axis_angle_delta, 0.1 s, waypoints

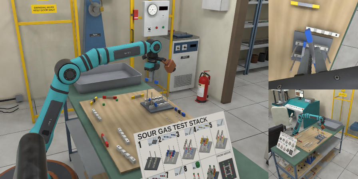R 559 623 179, 0 0 -100, 27 96 0, 9. Base. Camera 1065 -829 758, -37 84 -39, 92 40 1

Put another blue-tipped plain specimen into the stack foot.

position: 6.2 -1.7 -1.0; rotation: -0.02 0.01 -1.00 20.2; gripper: 0.0
base: 0.0 0.1 0.0
